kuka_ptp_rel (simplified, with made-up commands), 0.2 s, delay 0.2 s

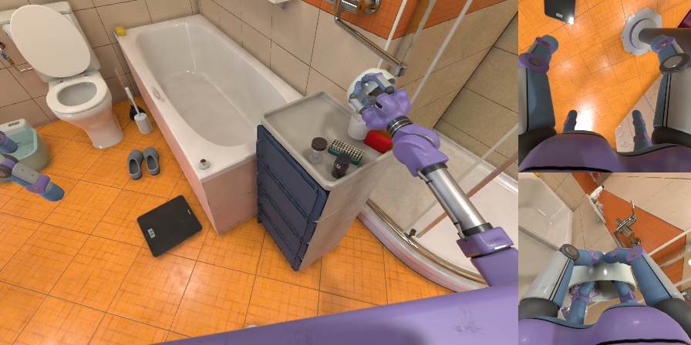R joints 1 41 102 35 -6 92, 737 -436 1100, 99 12 9, 11 -99 13, 8, tips 0 -15 174, 12 -1 173, -2 12 173, -11 0 172. L joints 24 117 134 -90 109 -87, 329 363 1238, 0 0 -100, 0 -100 0, 195, tips 0 110 179, 110 0 179, 0 -110 179, -110 0 179. Camera 95 -11 1523, 62 -9 -78, -14 -99 0

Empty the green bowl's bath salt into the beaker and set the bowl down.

R: PTP_REL {A1 -0.25, A2 0.26, A3 0.20, A4 -2.35, A5 0.11, A6 2.51}
R: GRIP(0.0)
L: PTP_REL {A1 0.00, A2 -0.05, A3 -0.01, A4 -0.05, A5 0.05, A6 -0.01}
